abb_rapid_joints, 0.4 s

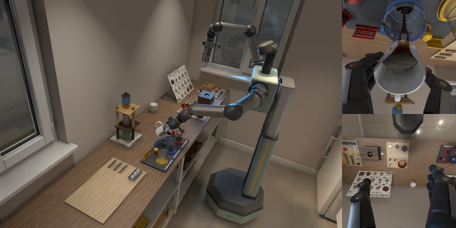R joints 156 12 -142 80 -83 66 40, 524 -193 562, 0 0 -100, 0 100 0, 126, tips 0 -75 145, 23 74 147, 0 74 147, -23 74 147. L joints 103 73 -122 100 -33 -14 18, 640 456 179, 63 -2 -78, 4 100 0, 80, tips 0 51 145, 23 -42 146, 0 -47 147, -23 -40 147. Torso joints 793. Base. Camera 192 1832 1198, 24 -82 -52, -94 -33 9
T_ROB_R: MoveAbsJ [155.7,11.8,-141.7,79.7,-83.5,66.1,40.1], vmax, fine, tool0;
T_ROB_R: g_MoveTo 126.1;
T_ROB_R: Set_thumb [0.0,-75.3,145.1];
T_ROB_R: Set_index [23.0,73.6,146.7];
T_ROB_R: Set_middle [0.0,73.6,146.7];
T_ROB_R: Set_ring [-23.0,73.6,146.7];
T_ROB_L: MoveAbsJ [102.9,73.5,-122.0,99.5,-33.1,-14.2,18.2], vmax, fine, tool0;
T_ROB_L: g_MoveTo 79.8;
T_ROB_L: Set_thumb [0.0,50.8,144.9];
T_ROB_L: Set_index [23.0,-41.6,146.4];
T_ROB_L: Set_middle [0.0,-46.7,146.7];
T_ROB_L: Set_ring [-23.0,-40.4,146.7];
Set_torso [793.3];
Set_base [0.0,0.0,0.0];

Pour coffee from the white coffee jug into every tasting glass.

T_ROB_R: MoveAbsJ [155.9,12.0,-141.5,80.1,-83.5,66.0,40.3], vmax, fine, tool0;
T_ROB_L: MoveAbsJ [104.9,66.6,-121.4,92.1,-45.0,-6.1,22.2], vmax, fine, tool0;
T_ROB_L: g_MoveTo 65.2;
T_ROB_L: Set_thumb [0.0,21.3,142.0];
T_ROB_L: Set_index [23.0,-25.2,144.4];
T_ROB_L: Set_middle [0.0,-29.2,145.6];
T_ROB_L: Set_ring [-23.0,-24.0,144.7];
